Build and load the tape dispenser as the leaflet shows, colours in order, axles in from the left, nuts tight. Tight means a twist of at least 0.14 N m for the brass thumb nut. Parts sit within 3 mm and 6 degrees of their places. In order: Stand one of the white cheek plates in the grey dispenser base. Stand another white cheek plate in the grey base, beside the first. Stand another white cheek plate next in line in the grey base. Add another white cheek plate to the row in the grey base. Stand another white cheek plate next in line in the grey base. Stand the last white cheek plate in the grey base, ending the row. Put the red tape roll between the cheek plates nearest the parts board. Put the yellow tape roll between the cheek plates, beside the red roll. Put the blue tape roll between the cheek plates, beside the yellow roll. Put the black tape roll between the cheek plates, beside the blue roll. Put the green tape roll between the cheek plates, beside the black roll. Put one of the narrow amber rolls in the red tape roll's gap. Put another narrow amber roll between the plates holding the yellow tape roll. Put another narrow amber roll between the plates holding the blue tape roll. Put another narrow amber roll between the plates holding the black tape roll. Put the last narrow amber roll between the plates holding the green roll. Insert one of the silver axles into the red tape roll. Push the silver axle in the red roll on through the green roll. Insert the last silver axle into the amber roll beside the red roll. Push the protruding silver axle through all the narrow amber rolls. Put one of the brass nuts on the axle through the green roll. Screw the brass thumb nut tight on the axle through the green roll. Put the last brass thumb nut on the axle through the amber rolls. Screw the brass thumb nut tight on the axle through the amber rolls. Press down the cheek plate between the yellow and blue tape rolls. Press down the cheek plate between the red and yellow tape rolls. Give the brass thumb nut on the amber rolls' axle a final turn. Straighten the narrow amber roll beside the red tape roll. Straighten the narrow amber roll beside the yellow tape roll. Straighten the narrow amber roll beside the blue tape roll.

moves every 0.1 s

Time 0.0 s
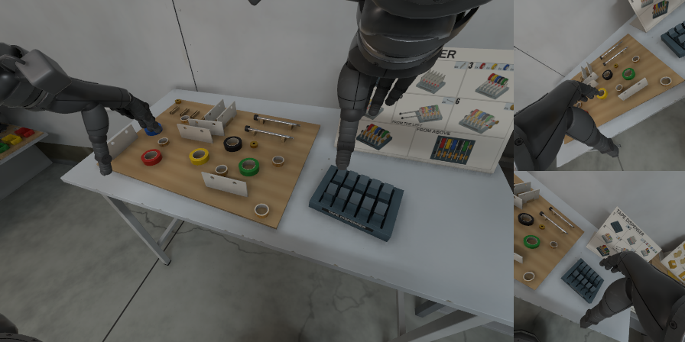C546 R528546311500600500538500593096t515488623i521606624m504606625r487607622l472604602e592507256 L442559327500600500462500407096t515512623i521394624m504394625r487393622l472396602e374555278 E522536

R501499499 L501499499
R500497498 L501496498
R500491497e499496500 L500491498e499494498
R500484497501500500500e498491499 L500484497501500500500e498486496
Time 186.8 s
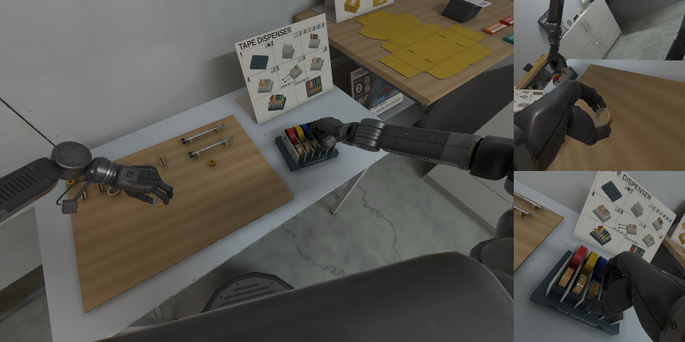C557 R552648377479597514467479592029t515516624i515577625m507543570r490541561l479539555e617572296 L435646323519598502402519495030t515478624i524433626m507433625r490458556l478459551e376578256 E487556

R482461496492498507500r500498503l500500502 L559488529501488488500e518514522
R467467494486498513500r500498503 L558489528501488488500e519516520
R459477493483497517500m500500501r500499503l500500502 L553490526501489489500e519515519
R457484492482497518500r500500502l500500502e487503514 L548490524502491490500e520513517
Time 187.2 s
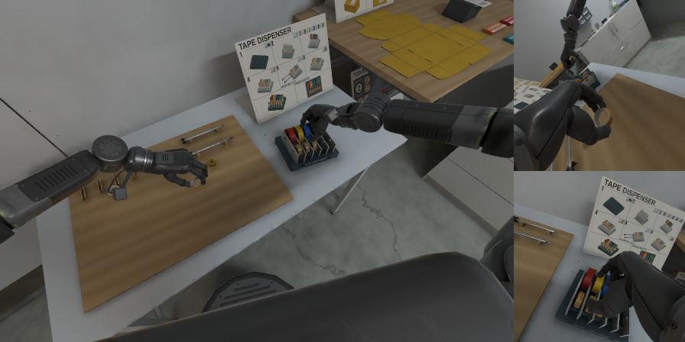C557 R540635375463593497467490594029t515516624i515577625m507544574r490539564l479539557e615562301 L460641335535594506409535480030t515478624i524433626m506433625r490457556l478458551e384584266 E487556

R459492488482497520500e488520507 L547490524502491490500e521513517
R460500480482497524500r500501501 L553489525501490489500e526515519
R461506475483497528500r500501501 L555493525501489489500e530517520
R463509473484498531500 L550500523501491491500
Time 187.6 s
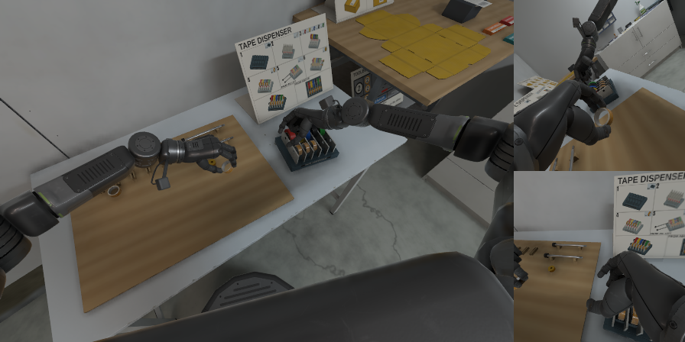C557 R522634367436572474464502593029t515516624i515577625m507544574r490540565l478539559e611574302 L482637345547587513418548468030t515478624i524433626m506433625r490457556l478458551e395590274 E487556

R466512474485499529500 L537508516501494494500
R467512475488500524500l500500501 L523511509
R468511478492500517500 L510511503
R469512482 L503505500501499500500
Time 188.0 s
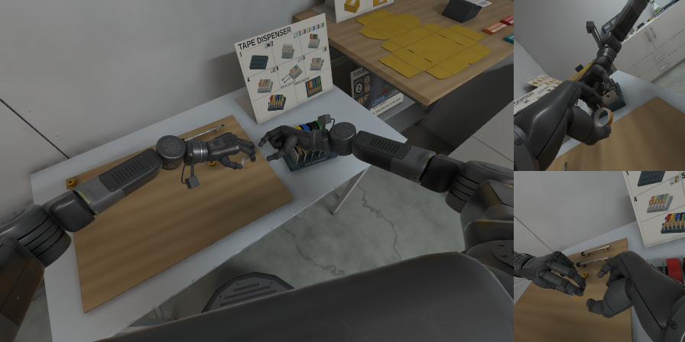C557 R507638357417541463462505592029t515516624i515577625m507544574r490540566l478539560e604592296 L493641351551585516423553465030t515478624i524433626m506433625r490457556l478458551e404596277 E487556

R474510487499500503500 L500501499
R482506491
R489504494
hold
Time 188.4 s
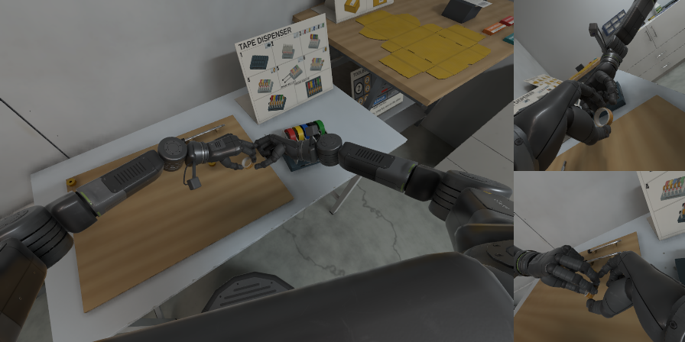C557 R499641353416539463461505592029t515516624i515577625m507544574r490540566l478539560e600597296 L494642351551585516423553464030t515478624i524433626m506433625r490457556l478458551e404596277 E487556

hold
R500499499
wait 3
L499499499
hold
hold
R495503496498500500500t500505500i500495500
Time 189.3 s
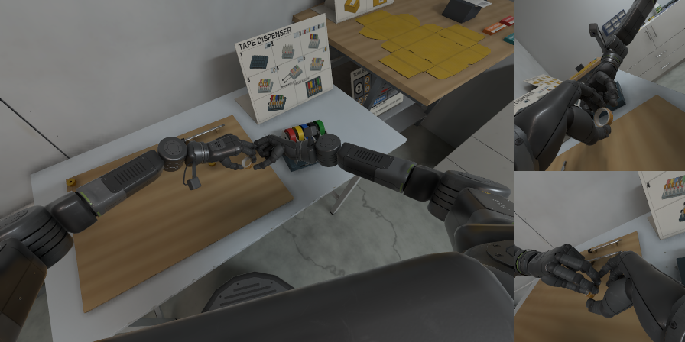C557 R499641353416539462461505592029t515516624i515577625m507544574r490540566l478539560e600597296 L494642351551585516423553464030t515478624i524433626m506433625r490457556l478458551e404597277 E487556

R491506494497501500500
R492505494497501500500t500505500i500495500
Rt500504500i500495500
Rt500504500i499500500
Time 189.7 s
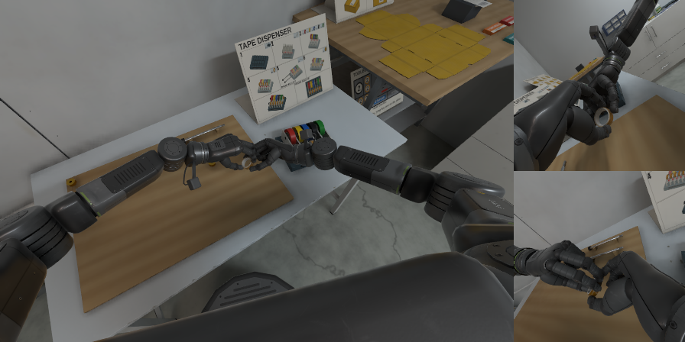C557 R497643352415537462462509592021t515522625i515572626m507544574r490540566l478539560e599598296 L494642351551585516423553464030t515478624i524433626m506433625r490457556l478458551e404597277 E487556

Rt500504500 L499498499
Rt500503499i501495499
Rt500508498i501487498m500500498r500500498l501500498
Rt500513497i502482496m500500497r500500497
Rt501515497i502482496m500500497l501501497
Rt501516496m500500497r500500497
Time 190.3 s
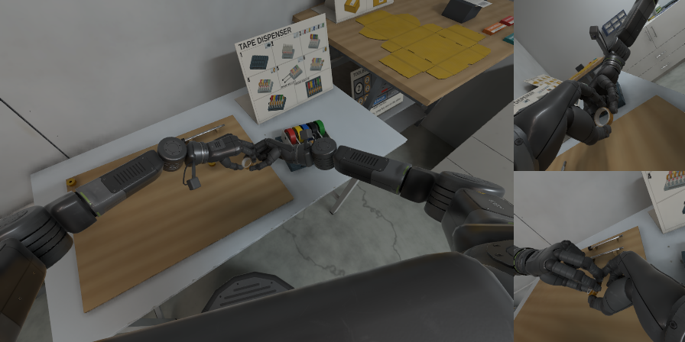C557 R497643351415537462462509592018t515524624i515570626m507544571r490540563l479540557e599598296 L494642351551585516423553464030t515478624i524433626m506433625r490457556l478458551e404596277 E487556

Rm500500497r500500497l501500497
Rm500500497l500500498 Lt501487497i499507498m500506498
Rm500500497r500500497l500500498 Lt500496499i499502499m500502499
Rm500500497l500500498 L499498499t500501500i500499500m500499500
Rm500500497r499501497l500501498 Lt500501500i500499500m500499500
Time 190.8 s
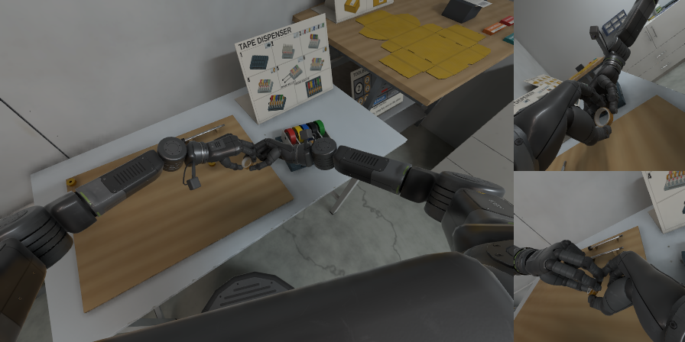C557 R497643351415537462462509592018t516524624i515571626m507544567r491540559l479540554e599598296 L494642351551585516423553464032t515480624i524432625m506432625r490457556l478458551e404596277 E487556

Lt500501500i500498500m500498500
Rt500515496m500501498l500501498 Lt500502500i500498500m500498500
Lt500505500i500493500m500493500r500501501l500501501
Rm500501498r500501499l500501498 Lt500510500i500488500m500488500r500501502l500500503
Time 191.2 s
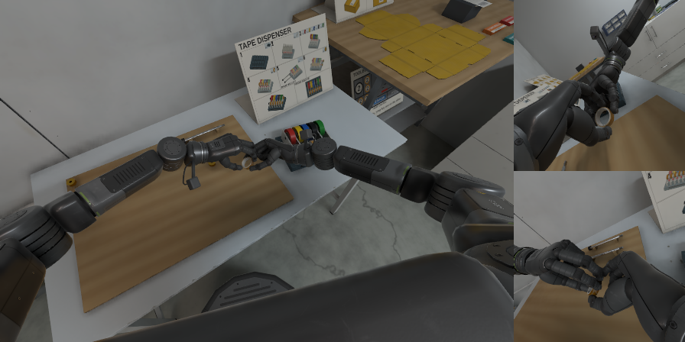C557 R497643351415537462462509592019t515524624i515570626m507544564r490541557l478541552e599598296 L494641351551585516423553464038t515482624i524429626m506429625r490457556l478458551e404596277 E487556

L499498498i500488500m500488500r500502506l500501504
L495492497t500505500r500501504l501503504
R501498500r500501499 L489486496r500501507l501502505
R508495503502500498500 L477480495499499501500r500501505
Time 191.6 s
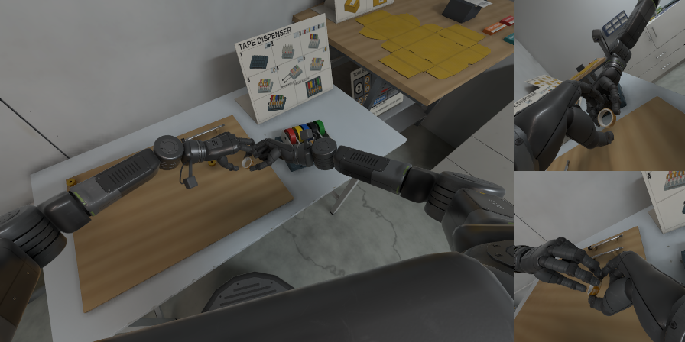C557 R497643351415537462462509592019t515524624i515570626m507545562r490542556l478542551e599598296 L491639350551585517423553464058t515490624i524417626m506417625r490459562l478461557e401595276 E487556

R519492508504500495500 L464480492498498503500r500501503e470477491
R535487514509501488500e524468506 L447488492497496506500r500500502l501500501e465473485
R549484519514501481500e530454506 L436499492496495508500r500500501e466476480
R557483522518501477500e531448504 L430505492495494510500
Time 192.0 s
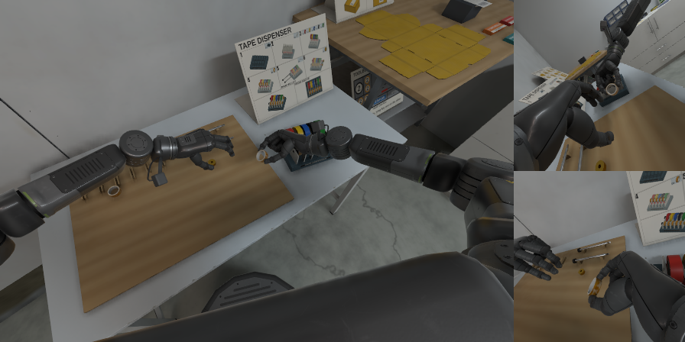C557 R511640357422555468464503593019t515524624i515570626m507545562r490542556l478542551e608586298 L471634347543589516421545458058t515490624i524417626m506417625r490460566l479461559e388585270 E487556

R557484522518501476500 L428507492494494510500
R556485522518501476500 L428508492494494510500
R556485524518502475500 L427508493494494510500
R553487524518503476500 L430508493495494510500e484484482
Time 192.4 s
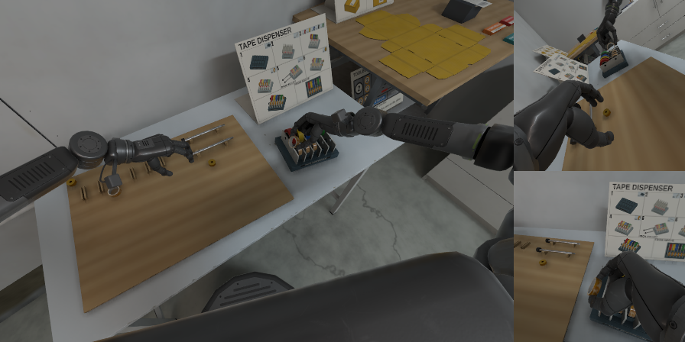C557 R536635368447584488465491593019t515524624i515570626m507545562r490542556l478542551e617567297 L441638345528595511420530448058t515490624i524417626m506417625r490460566l479461559e378578260 E487556

R551489524518504476500 L432508493495494510500e486484485
R544495521515504479500 L432507493495494510500e489486487
R537502518513504483500 L429508493495494511500e491488488
R523513511508502489500 L429508493495494511500
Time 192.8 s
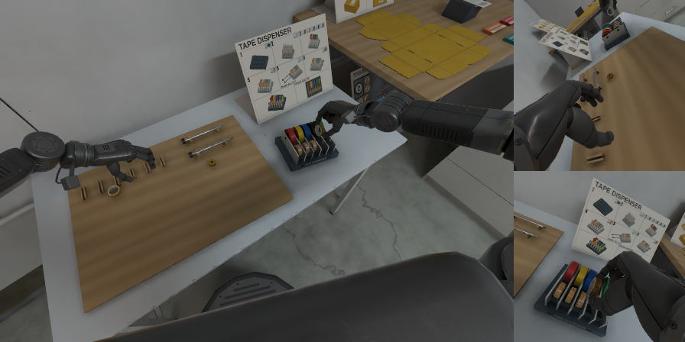C557 R555633378473596510466481592019t515524624i515570626m507545562r490542556l478542551e621562294 L411642342513599507422515439058t515490624i524417626m506417625r490460566l479461559e373572255 E487556

R510524504 L430510493494494510500
R501522501502500499500 L443515494495495508500
R500516500t502516497r500501500 L460524496497496506500
R500508499 L480526497499498504500
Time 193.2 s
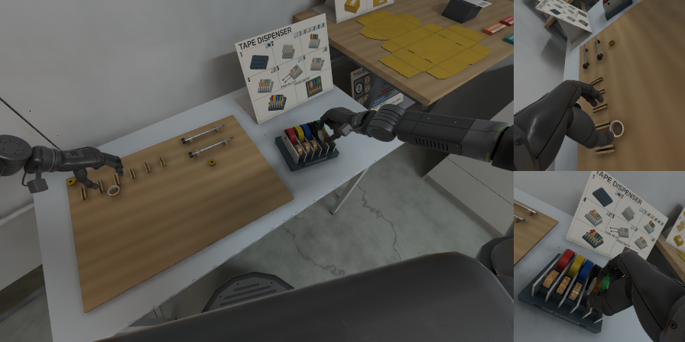C557 R558642379478596514466479592019t515524624i515570626m507545562r490543556l478542551e620566294 L387649340502600500426502433058t515490624i524417626m506417625r490460566l479461559e373573254 E487556

L493521499
L500512499
L500504499
hold
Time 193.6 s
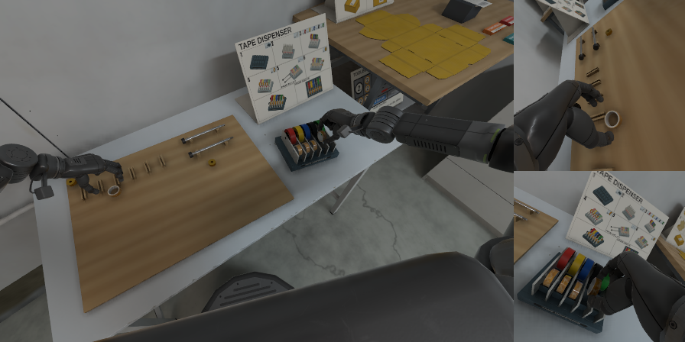C557 R558643379478596514466479592019t515524625i515570626m507545562r490543556l478542551e619567294 L384655339500600500426500433058t515490624i524417626m506417625r490460566l479461559e375576255 E487556

hold
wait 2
L501499500
R501499499
hold
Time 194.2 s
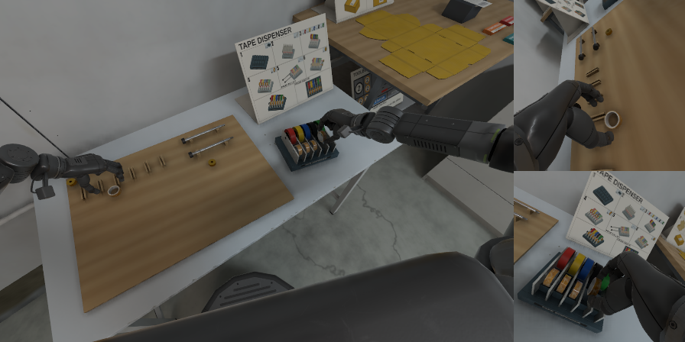C557 R558643379478596514466479592019t515524625i515570626m507545562r490543556l478542551e620567294 L385655340500600500426500433058t515490624i524417626m506417625r490460566l479461559e375576256 E487556

hold
hold
R501501500499501501500 L501508497500506500500t500495500i499504500m501504500
R501504500499501502500 L501517495499510500500i499505500m501505500e509508512
R501506500499501501500 L502520495499508500500t500495500m500505500
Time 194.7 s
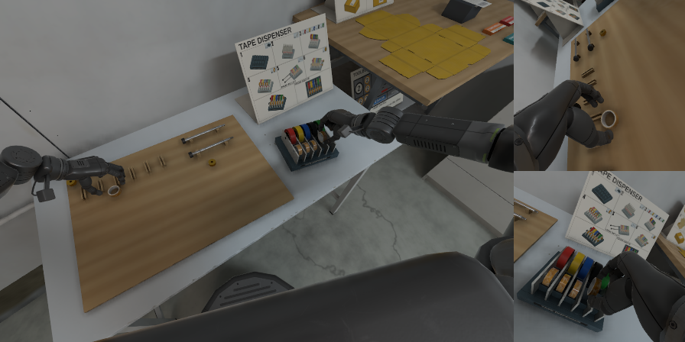C557 R559644380476596513467479592019t515524625i515570626m507545562r490543556l478542551e619567295 L385659339500600500421500438052t515487625i524420626m507420625r490460566l479461559e377578258 E487556

R501508500 L500514498t500496500i500505500m500505500
R500513499 L500509499t500496500i500505500m500505500
R500518499 L500504499t500496500i500506500m500505500
R500515499 L500502499t499496500i500506500m500505500
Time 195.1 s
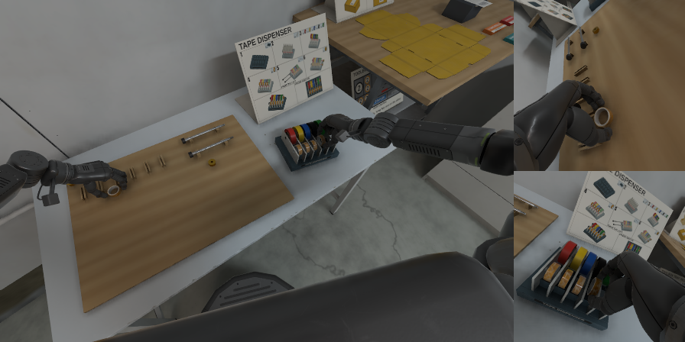C557 R559650379477596513467480592019t515524625i515570626m507545562r490543556l478542551e618570296 L385663338500600499420500440041t516482625i523426626m506426625r490460566l479461559e379581260 E487556

R500509499 Lt499496500i500506500m500505500
R500504499 Lt500496500i500507500m500505500
Lt500495500i500507500m500505500
Lt500500499i500507500m500501500
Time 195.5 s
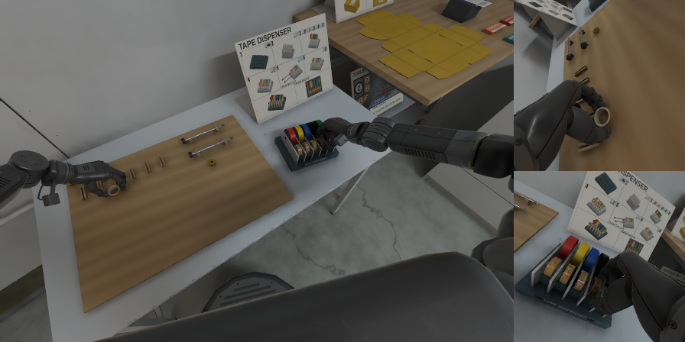C557 R559652380476596513468480592019t515524625i515570626m507545562r490543556l478542551e617572296 L385663339500600500420500440033t515479625i524431626m507431626r490460566l479461559e379581260 E487556

L499501498t500496499i500504499m500502499
Lt501489498i499506498m499505498r500500498l500500499
Lt502482496i499507497m499507497r500500497l500500497
Li499508498
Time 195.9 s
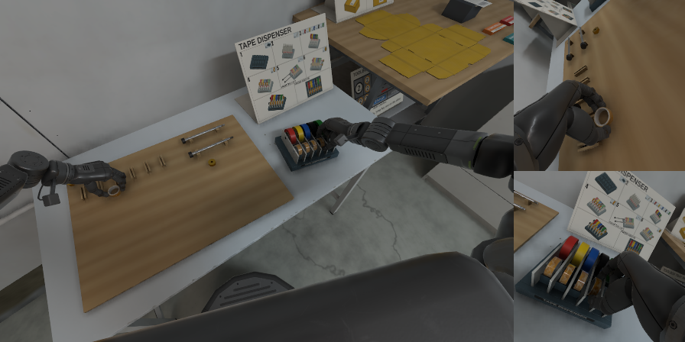C557 R559652380476596513468480592019t515524625i515570626m507545562r490543556l478542551e617572296 L385663338500600500420500440031t515478624i524432626m506432625r490460564l479461558e379581260 E487556

Li499509498m500508498r500500497l501500497
Li499510498r500500497
Ll501499498
Rt501512497i501487497 L499499499m500508497r500500497l500500498
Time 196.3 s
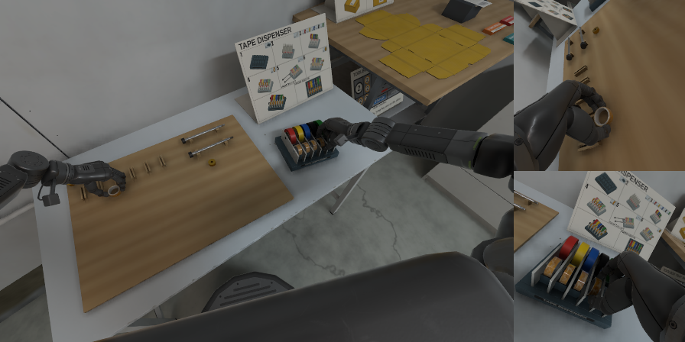C557 R559652380476596513468480592019t515524625i515570626m507545562r490543556l478542551e617572296 L385663338500600500420500440030t515477624i524432626m506432625r490460561l479461555e379581260 E487556

Rt500504499i500496499 L499493498
R500500499t500499500i500501500 L501484499500500500500r500499497l500500498
R500501499t500499500 L507472500501500499500
Rt500498500i500502500 L517465501501501497500
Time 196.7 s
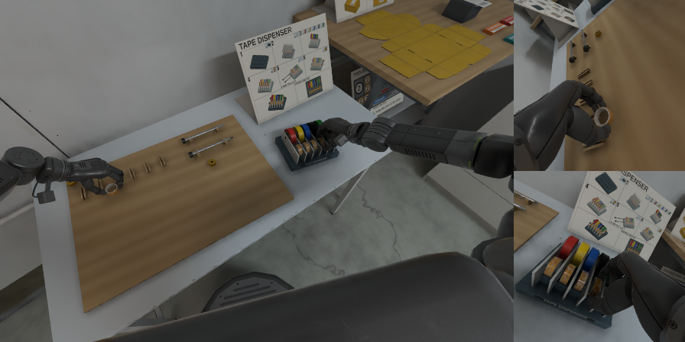C557 R559653379477596513468480592022t515522625i515572626m507545562r490543556l478542551e617572296 L386658338501600500420500440030t515478624i524432626m506432625r490459558l479460552e376578258 E487556

Rt500498500i500502500 L536469503503502495500t502484497r499499499l500499499e492488493
R500498500t500494500i500505500m500499502r500499501l500499501 L556479505504504492500e497494498
R500492500t500495500m500499506r500500503l501497503 L568485507504505490500
R500485499500500501500t500497500m500498507r500498506l500499504 L573487507504504489500m500507498r500499499l500499499
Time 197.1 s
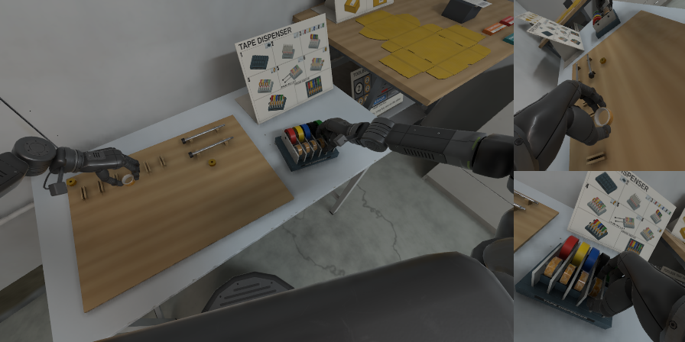C557 R559652380477596513468480592028t515517625i515576626m507544565r490543557l478540552e617571296 L407648341511599504418511444030t515478624i524433626m506432625r490459557l478459552e375575256 E487556

R497471498499500502500m500499507r500499503l500499503 L573488507505504489500
R492462496497500504500m499500506r500497504l501500505e507474501 L571488506505504490500e510509512
R481467491493499509500r500498504l501499504e502473506 L564489506505504490500e511508514
R471481487489499514500l501500504e497485508 L555490505504504491500
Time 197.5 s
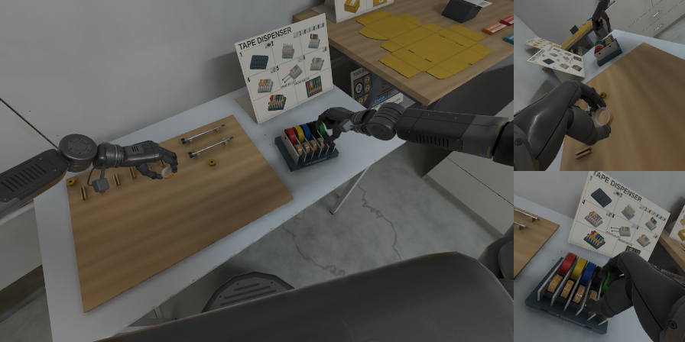C557 R555640378470595508469482593029t515516625i515577626m506543573r490540563l479539557e619563296 L436643344525596509417526450030t515478624i524433626m507432625r490458556l478459551e378579261 E487556

R463489484486499518500l500500502e495502506 L553492505504504492500
R457494481484498521500i500499500r500501501e494521501 L555491505504503492500
R452498479483498524500r500501501e492534498 L557491505504503492500
R448500476481497527500 L562489506505503491500
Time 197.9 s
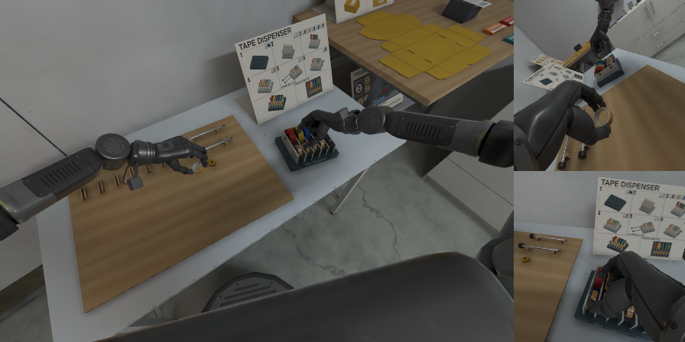C557 R537637370444582488470494595029t515516625i515577626m506543574r490540565l479539559e616569297 L460640346536592513419538456030t515478624i524433626m507432625r490458556l478459551e385583268 E487556

R444501474480495530500 L568489506505504490500
R443502474482494530500m500500501 L566494506504504490500e533521520
R446504475485495527500 L558501507504503492500e535521518
R453507478490497518500 L541509505503502495500e529518512
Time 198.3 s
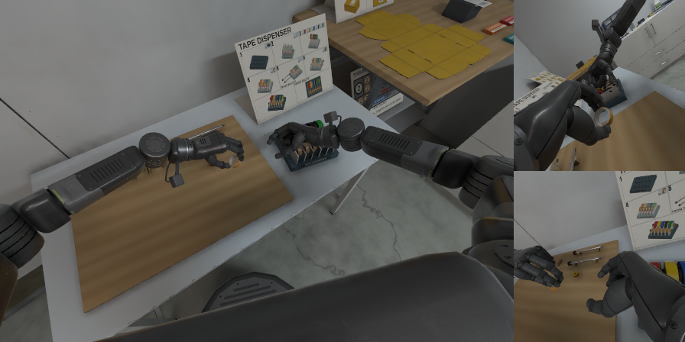C557 R513637359419547465463505593029t515516625i515577626m506543574r490540566l479539559e607589296 L487638349549586515422551463030t515478624i524433626m507432625r490458556l478459551e398592276 E487556

R461510481495498509500 L524512503e521515506
R472509486499500503500 L508509501
R480507489 L502503500
R490503494500500500500
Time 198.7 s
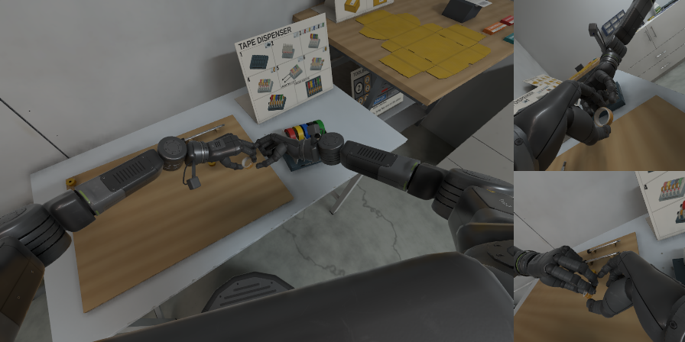C557 R500641353416539462461505592029t515516625i515577626m506543574r490540566l479539559e601596296 L494641351551585516423553464030t515478624i524433626m507432625r490458556l478459551e404596277 E487556

hold
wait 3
R499499499
hold
R498499499 L498499499
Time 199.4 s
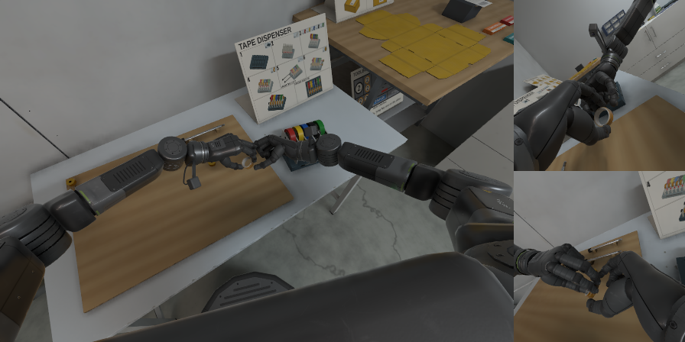C557 R499641353416539462461506592029t515516625i515577626m506543574r490540566l479539559e600597296 L494641351550585516423553464030t515478624i524433626m507432625r490458556l478459551e404596277 E487556

R498499499
hold
Lt503483496i498509497r500499499
hold
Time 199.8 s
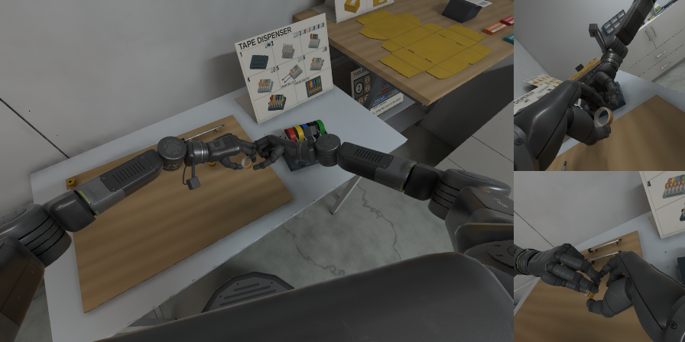C557 R499641353416539462461506592029t515516625i515577626m506543574r490540566l479539559e600597296 L494641351551585516423553464030t515478624i524433626m507432625r490458556l478459551e404596277 E487556

R498500499t500504500i500495500
R494503496500500501500t500505500i500494500
R491504494500500502500t500505500i500494500
R493503495t500505500i500494500
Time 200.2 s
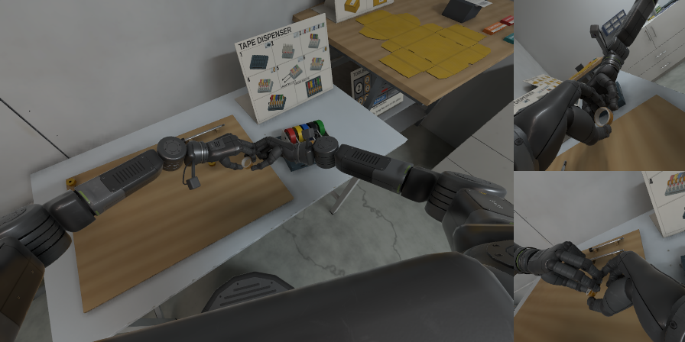C557 R497642352415537462461505592022t515521625i515572626m506543574r490540566l479539559e599599296 L494641351550585516423553464031t516478624i524432625m507432625r490457556l478459551e404596277 E487556

Rt500505500i500494500
Rt500501499i500497499
Rt500506498i501492498m500500499l500500499
Rt501513497i502486496m500500497r500500497l500500497
Rt501516497i502483496l501500497 Lt500483496m499506498
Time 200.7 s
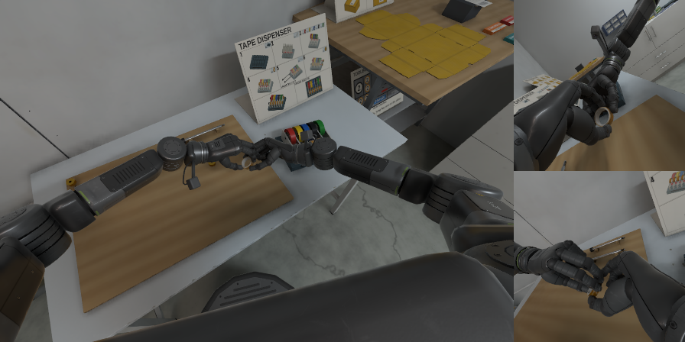C557 R496643351415537462461505592019t515522624i515570625m506543573r490540565l479539558e598599296 L494641351550585516423553464031t517478624i524432625m507433625r490457556l478459551e404596277 E487556

Rm500500497r500500497
Rm500500497r500500497l501501498
Rm500500497l500500498
Rm500500497r500500497l500500498
Rm500500497r500500497l500500498 Lt500489498i499506499m500504499
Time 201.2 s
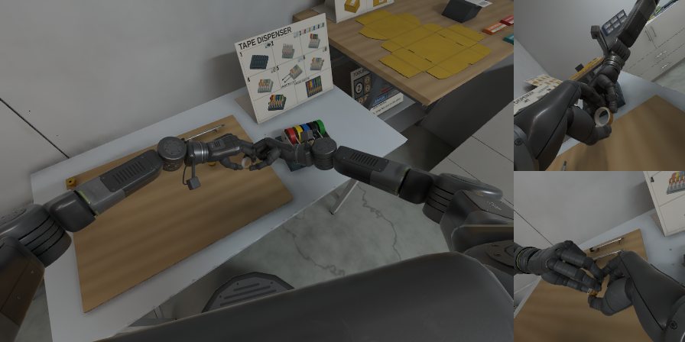C557 R496643352415537462461505592018t516523624i515570625m506543568r490540560l479540554e598599296 L494641351550585516423553464031t516478624i524432625m506433625r490457556l478459551e404596277 E487556

L499498499t500497500i500501500m500501500
Rm500500497r500501498l500501498 Lt500501500i500499500m500499500
L499498499t500501500i500499500m500499500
Lt500501500i500498500m500498500
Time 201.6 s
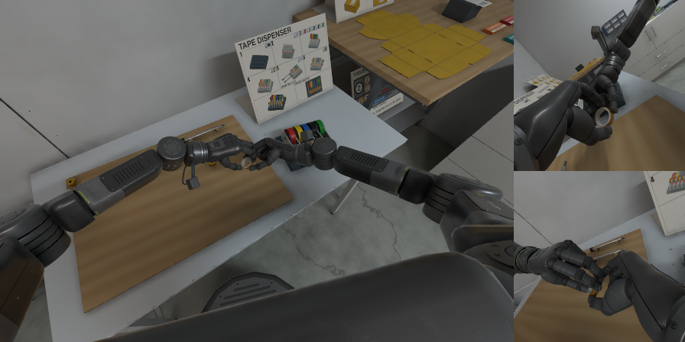C557 R496643351415537462461505592018t516523624i515569625m506543565r491541558l479541552e598599296 L493641351550585516423553464034t516481625i524431626m506431625r490457556l478459551e404596277 E487556

Rm500501498r499501499l500501499 Lt500502500i500497500m500497500
Lt499506500i500492500m500491500r500501502l500501501
Lt499512500i500487500m500487500r500502506l501502505
Rm500501499r500501499 L499497498t499508500m500489500r500501504l500501504
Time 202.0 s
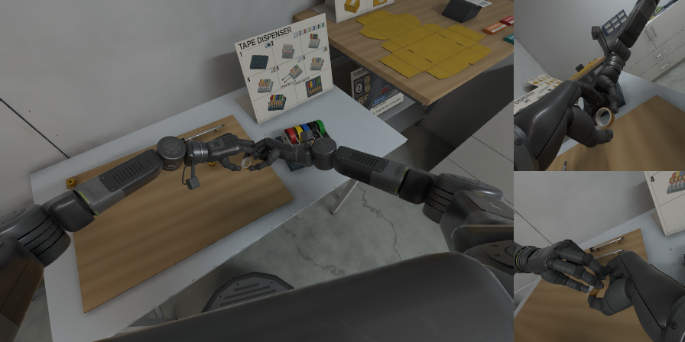C557 R496643351415537462461505592019t516523624i515569625m506544563r490542557l478542551e598599296 L493641351551585516423553464054t515489625i524420626m506420626r490459559l478460554e404596277 E487556

L496492497t500503500r500503504l501502504
R502497501500501499500 L491485496r500501505l500501504
R511494505502501497500 L486475495t500499500
R525491510505501493500 L482464494r500499503l500499503
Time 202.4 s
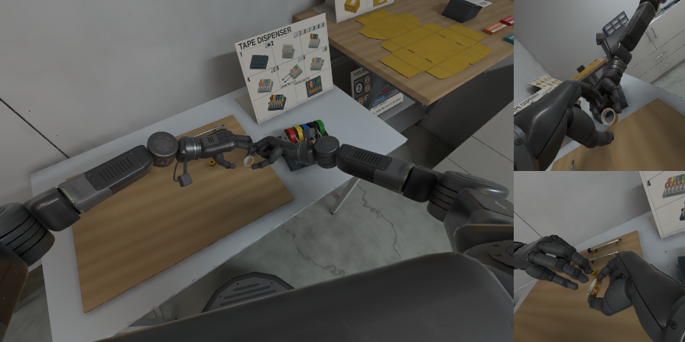C557 R500642353416540463462504592019t516523624i515569625m506545562r490542556l478542551e600598296 L489634349550585516423553464058t515490625i524417626m506417626r490460565l478461558e399592276 E487556

R542488516509501487500e526466505 L481454493r500500502l501500502e473469497
R556485522514501481500e531453505 L482452493e475467497
R562484525516502477500 L487461494e482474497
R562485524517502476500 L492475496
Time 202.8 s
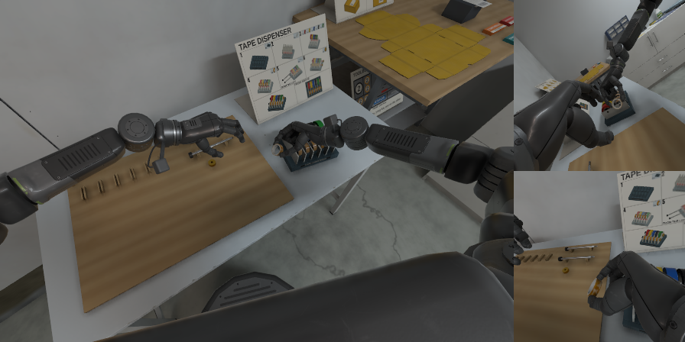C557 R523638363431568476465497593019t516523624i515569625m506545562r490542556l478542551e611581297 L483617347550585517423553464058t515490625i524417626m506417626r490460566l479461560e389580275 E487556

R562486525517502475500 L496487497
R560486524517502475500
R560486526518504475500 L499499499
R558489526517504477500
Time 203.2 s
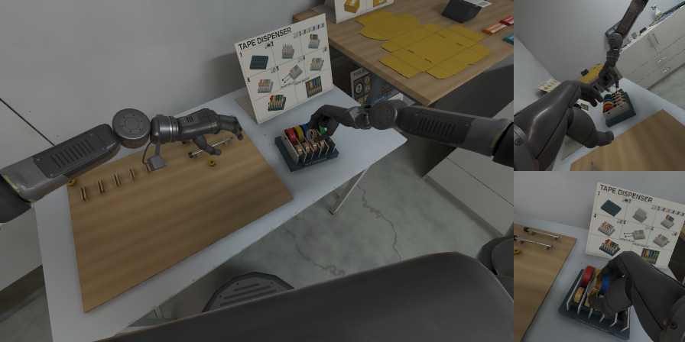C557 R550634375459591499466486593019t515523624i515569625m506545562r490542556l478542551e620565294 L482615347550585516423553464058t515490625i524417626m506417626r490460566l479461560e388579275 E487556

R550495523515504480500
R539504518512503483500
R522516510507502490500
R509524503503501496500
